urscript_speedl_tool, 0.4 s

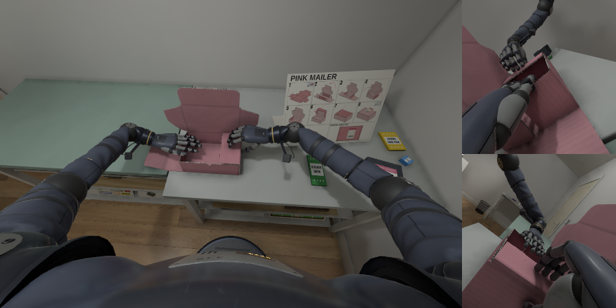R 24 576 392, -56 83 7, -82 -56 6, 47, tips 15 16 124, 21 77 125, 4 79 126, -12 78 122, -27 80 109. L -211 647 397, 47 88 -8, -88 47 4, 26, tips 49 -106 75, 26 -141 100, 4 -153 102, -17 -145 97, -39 -123 85. Base. Head 4 58. Camera 1459, 0 85 53, 100 0 0

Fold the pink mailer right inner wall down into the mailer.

speedl(in_tool([-0.008, -0.008, 0.023, 0.40, -0.15, -0.03]), a=5) # right
rq_move(131) # right
set_thumb([0.000, 0.000, 0.000]) # right
set_index([0.000, 0.000, 0.000]) # right
set_middle([0.000, 0.000, 0.000]) # right
set_ring([0.000, 0.000, 0.000]) # right
set_little([0.000, 0.000, 0.000]) # right
speedl(in_tool([0.000, 0.000, 0.000, 0.00, 0.00, 0.00]), a=5) # left
rq_move(181) # left
set_thumb([0.001, 0.001, -0.001]) # left
set_index([-0.002, 0.005, 0.005]) # left
set_middle([0.000, 0.000, 0.000]) # left
set_ring([0.000, 0.000, 0.000]) # left
set_little([-0.002, -0.002, -0.002]) # left
set_base([0.000, 0.000, 0.000])
set_head([0.00, 0.00])
